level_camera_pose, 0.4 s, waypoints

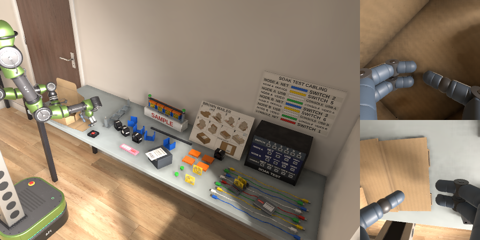R -606 1113 1617, -14 99 7, 88 16 -46, 42, tips 0 -30 129, 12 29 131, -12 29 131. L -843 1141 1753, 18 96 19, 28 13 -95, 10, tips 0 13 126, 12 -14 131, -12 -15 129. Base. Camera 1143, 4 54 84, 100 -7 0
R348778654486599507588516454042t500500500i500500500m500500500 L289785688518596519528513405010t500500500i500500500m500500500 B500500500

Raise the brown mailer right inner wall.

R349778655486599507588515454042 L289788688518597519529513405000t500495499i500506497m500506499
